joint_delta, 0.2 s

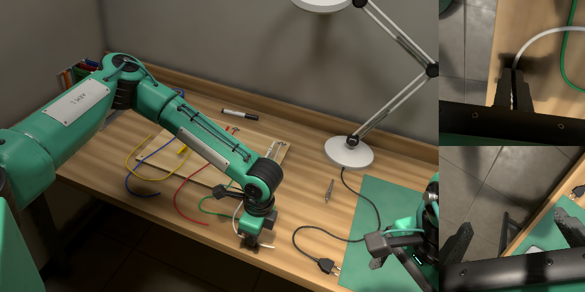R joints 100 15 -89 79 -81 96 -113, 634 -8 1068, 0 0 -100, 3 100 0, 110. L joints 87 55 -107 104 82 -71 6, 562 310 822, 2 1 -100, 70 71 2, 4. Torso joints 613. Camera 256 -170 1581, 30 71 -64, 94 -34 6

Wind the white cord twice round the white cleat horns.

R497501498503498497501500 L545521509530500464436496 T504
